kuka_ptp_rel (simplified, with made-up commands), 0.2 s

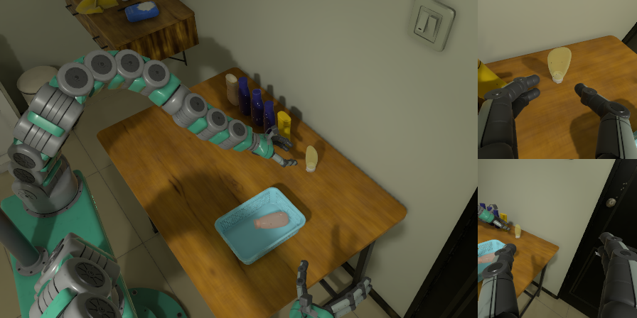R joints 47 13 24 27 53 22 -72, 584 -492 292, 86 50 -7, 50 -82 28, 126, tips 0 -75 146, 12 74 147, -12 74 147. L joints -41 13 36 24 13 -9 21, 790 5 99, 76 -23 -61, -29 -96 0, 54, tips 0 36 146, 12 -35 147, -12 -35 147. Camera 255 -806 1194, 26 61 -75, 88 -47 -7

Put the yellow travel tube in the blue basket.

L: PTP_REL {A1 -0.18, A2 0.02, A3 0.02, A4 -0.05, A5 0.06, A6 0.01, A7 0.02}
L: GRIP(54.1)
